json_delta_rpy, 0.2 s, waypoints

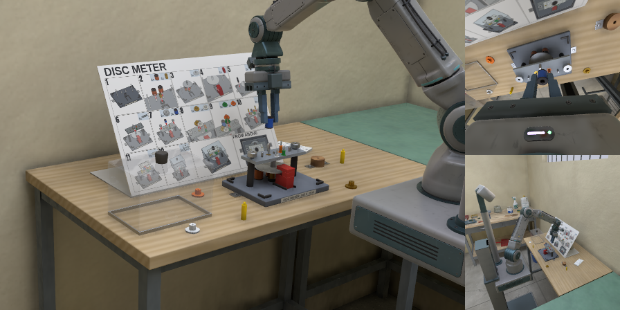R 525 145 172, -21 4 -98, -18 -98 0, 21. Base. Camera -736 1323 631, 73 -61 -31, -63 -77 5

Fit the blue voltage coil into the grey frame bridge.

{"arm": {"position": {"x": -10.8, "y": 9.4, "z": -23.1}, "rotation": {"roll": 0.1, "pitch": -0.5, "yaw": 2.5}, "grip": 0.16}}
